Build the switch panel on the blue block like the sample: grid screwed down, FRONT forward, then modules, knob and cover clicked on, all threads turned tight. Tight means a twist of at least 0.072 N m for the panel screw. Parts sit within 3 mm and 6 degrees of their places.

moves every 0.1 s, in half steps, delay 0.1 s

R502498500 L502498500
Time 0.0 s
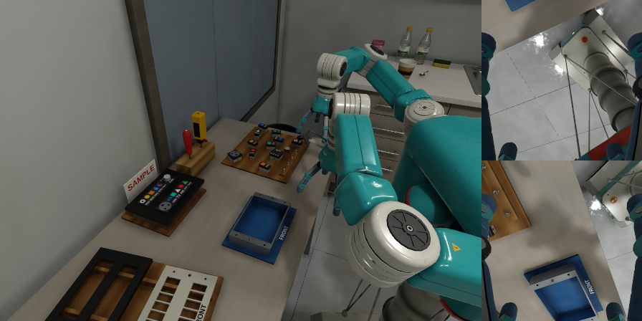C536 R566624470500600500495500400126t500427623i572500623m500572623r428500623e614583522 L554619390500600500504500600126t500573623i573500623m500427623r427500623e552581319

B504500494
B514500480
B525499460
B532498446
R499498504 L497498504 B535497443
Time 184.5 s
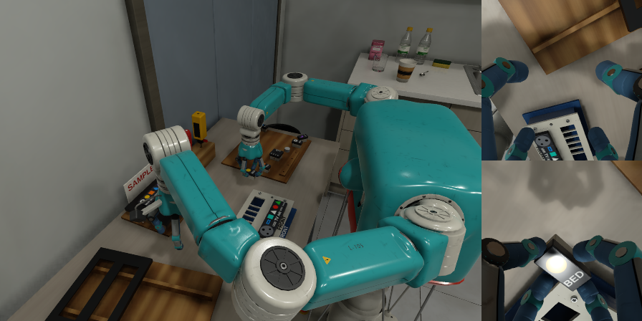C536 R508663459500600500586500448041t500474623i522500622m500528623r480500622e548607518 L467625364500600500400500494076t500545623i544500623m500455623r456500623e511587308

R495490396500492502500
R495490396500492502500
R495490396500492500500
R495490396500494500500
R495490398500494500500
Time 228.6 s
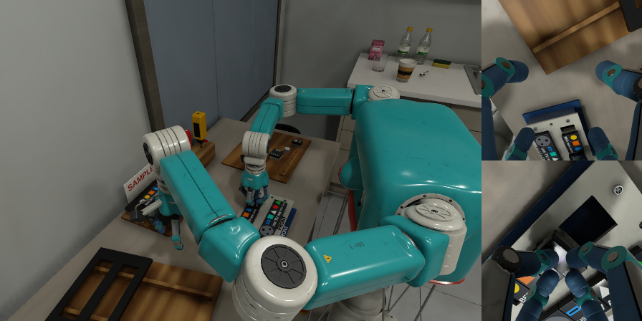C536 R510666429500600500592500460012t500487621i513500620m500513620r488500621e537609495 L467625364500600500400500494076t500545623i544500623m500455623r456500623e511586308

R500526500i504500503m500505503
R500528500498500502500t500494503m500508504r493500503
R502532500496500501500t500494503m500509504r492500503
R502530500489500502500t500493503m500510505r491500504
R502528500487500504500t500492504m500510505r491500504
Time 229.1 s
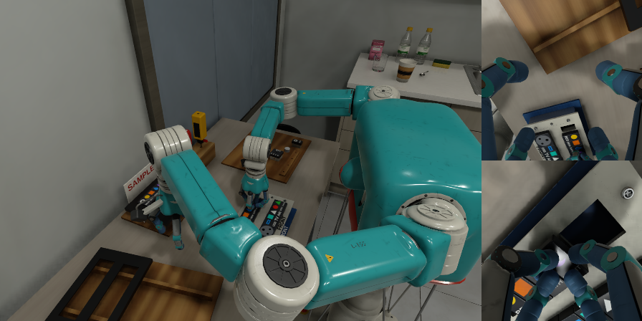C536 R510669429498600496592501460012t500487620i517500623m500512620r487500621e538612497 L468624364500600500400500494076t500545623i544500623m500455623r456500623e511586308

R502528498491500503500t500490505m500511506r490500505
R500526498496500499500t500485505i504500500m500517506r485500504
R500512498t500483505m500519506r484500504
R502496500t500481506i504500500m500521506r482500504
R508478512t500473504i511500500m500531504r475500502
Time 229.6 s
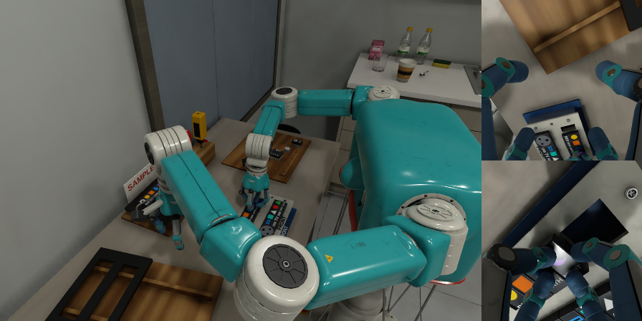C536 R510668429496600492591500460028t500477624i520500623m500519623r475500624e539612499 L467625364500600500400500494076t500545623i544500623m500455623r456500623e511586308

R519468530t500478500i513500500m500532501r484500499
R532474560502502500500t500495498m500515499r495500499
R543490584t500505498m500497498r503500499
R546500597502502498500t500507499m500489499
R546502597502502498500
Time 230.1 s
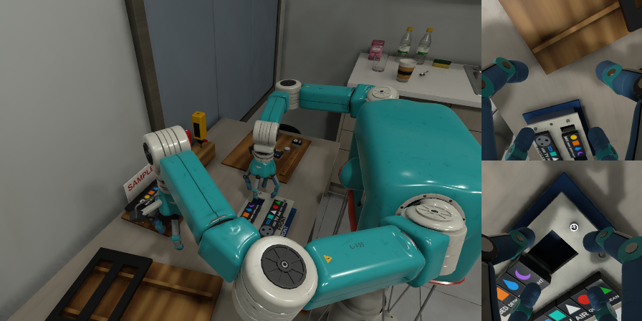C536 R518664443496600493591500459064t500464623i533500623m500541624r464500624e544610511 L467625364500600500400500494076t500545623i544500623m500455623r456500623e511586308

R549502595502502498500t500502500
R549502595502502498500
R549502595502504498500
R547502593
R547504593502502498500e588476566
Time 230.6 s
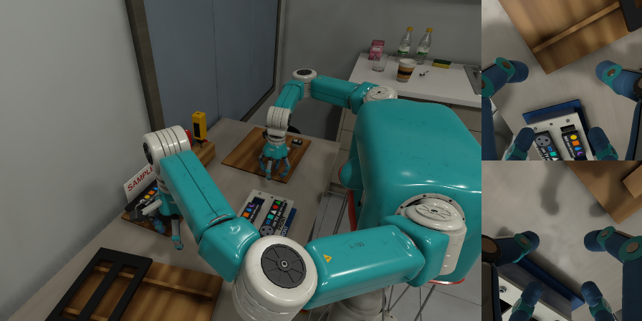C536 R531666469497600495590500456054t500466623i533500623m500534624r466500624e562608533 L467625364500600500400500494076t500545623i544500623m500455623r456500623e511586308

R547504595502502498500e592470556
R547502595502504498500
R547502595
R547502595500502498500
R549502595502502498500
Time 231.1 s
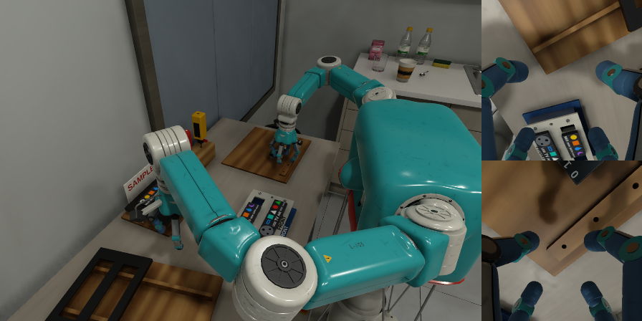C536 R544667497498600497589500454054t500466623i533500623m500534624r466500624e594598550 L467625364500600500400500494076t500545623i544500623m500455623r456500623e511586308

R549502593502504498500
R547504595
R547504595502502498500
R547504595502502498500
R546502591502504498500
